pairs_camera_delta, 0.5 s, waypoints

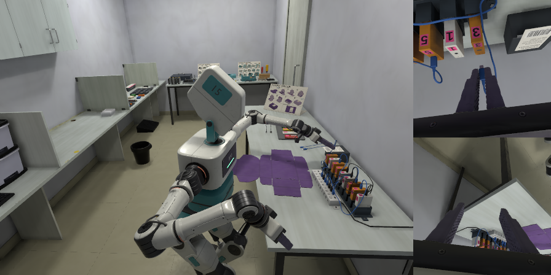R 242 335 811, 53 60 60, -53 -32 79, 70. L 764 54 1482, 86 49 14, 9 -40 91, 11. Base. Camera 860, -6 -91 -40

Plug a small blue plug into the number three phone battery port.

L: position x=+2 y=+22 z=+9 grip=-11 | base forward=+0 left=+0 turn_left=+0.0
